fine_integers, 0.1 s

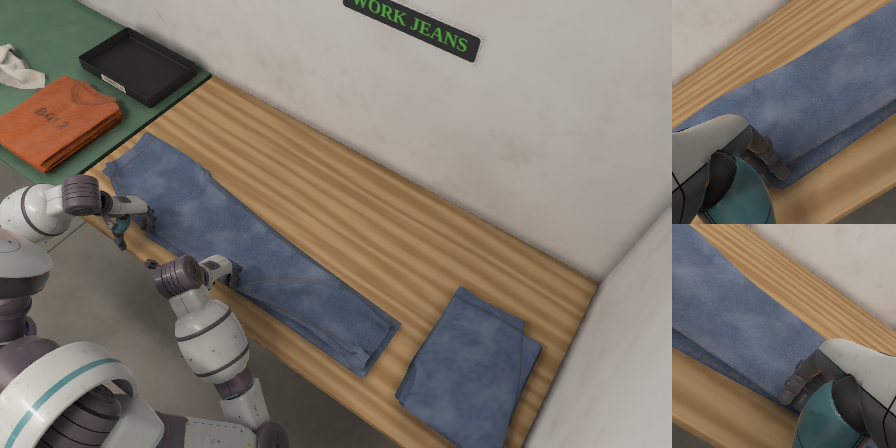R 522 -60 39, -7 0 -100, 100 0 -7, 69, tips 21 14 153, 30 101 155, 6 106 155. L 515 241 43, -18 0 -98, -98 -1 18, 68, tips 22 -13 153, 29 -102 155, 6 -101 154. Base. Camera 93 -689 1348, 50 31 -81, 58 -81 4
52155,-5951,3942,-21822,-21897,841,6910,2133,1359,15321,2959,10056,15489,619,10562,15480,51484,24057,4254,21386,-21151,-1982,6755,2161,-1332,15346,2946,-10165,15485,597,-10089,15444,0,0,0

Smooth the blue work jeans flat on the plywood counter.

51596,-5919,3917,-21828,-21893,829,6242,2134,1747,15323,2962,9902,15489,616,10141,15474,50589,24030,4217,21376,-21138,-2014,6129,2162,-1723,15345,2948,-9900,15485,594,-9899,15441,-4,-2,-1
